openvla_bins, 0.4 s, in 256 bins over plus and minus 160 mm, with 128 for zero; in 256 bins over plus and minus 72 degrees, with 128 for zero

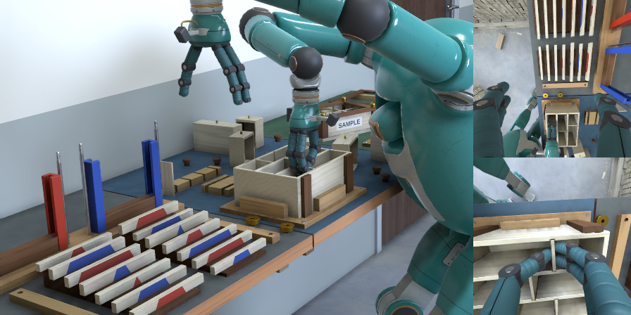R 154 23 1739, 1 98 21, -60 18 -78, 0, tips 0 -7 144, 12 10 145, -12 10 145. L -46 -122 1454, 5 96 26, -75 -14 65, 126, tips 0 75 145, 12 -74 147, -12 -74 147. Base. Camera 598, -5 -96 -27

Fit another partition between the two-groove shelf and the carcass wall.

128 124 127 128 128 128 34 128 118 128 128 137 129 128 137 129 128 128 128 128 128 128 255 128 128 128 128 128 128 128 128 128 128 128 128
